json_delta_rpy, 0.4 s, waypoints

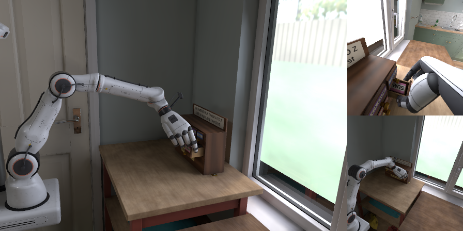R 770 -121 136, 47 -1 -88, -2 -100 0, 29, tips 20 32 176, 22 100 178, 9 64 89, -14 61 80, -31 60 72. Base. Camera 192 -1229 600, 39 89 -25, 92 -39 3

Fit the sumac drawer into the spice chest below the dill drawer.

{"arm": {"position": {"x": 3.1, "y": 0.5, "z": 0.8}, "rotation": {"roll": 0.0, "pitch": -0.3, "yaw": 0.3}, "grip": 0.19, "thumb": {"thumb_x": 0.2, "thumb_y": -1.2, "thumb_z": 0.1}, "index": {"index_x": -0.1, "index_y": 1.0, "index_z": 0.0}, "middle": {"middle_x": 0.0, "middle_y": 0.0, "middle_z": -0.1}, "ring": {"ring_x": -0.4, "ring_y": -0.3, "ring_z": -0.6}, "little": {"little_x": 0.6, "little_y": 0.0, "little_z": 0.0}}}
